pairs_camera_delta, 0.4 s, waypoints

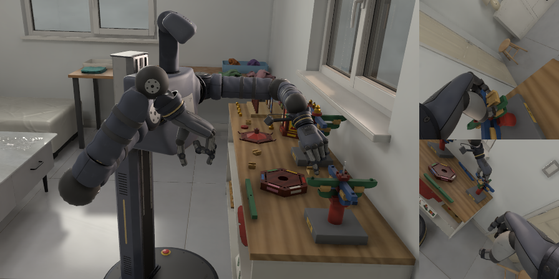R -30 50 900, -3 94 34, 98 -5 21, 29, tips 15 16 125, 15 77 126, 7 43 74, -10 40 66, -22 39 59. L 321 91 1142, 26 95 17, -2 -17 99, 17, tips 14 -23 124, 15 -67 125, 7 -44 66, -10 -42 59, -22 -41 54. Base. Camera 694, 3 -94 -35

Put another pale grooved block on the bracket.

R: position x=+0 y=+0 z=+0 thumb thumb_x=+0 thumb_y=+0 thumb_z=+0 middle middle_x=+0 middle_y=+0 middle_z=+0 ring ring_x=+0 ring_y=+0 ring_z=+0 little little_x=+0 little_y=+0 little_z=-1 | L: position x=+0 y=+8 z=+2 rotation rx=+0.4 ry=-0.7 rz=+0.2 grip=-15 thumb thumb_x=+0 thumb_y=-5 thumb_z=-1 index index_x=+1 index_y=+5 index_z=-1 middle middle_x=+0 middle_y=+0 middle_z=+0 ring ring_x=+0 ring_y=+0 ring_z=-1 little little_x=+0 little_y=+0 little_z=+0
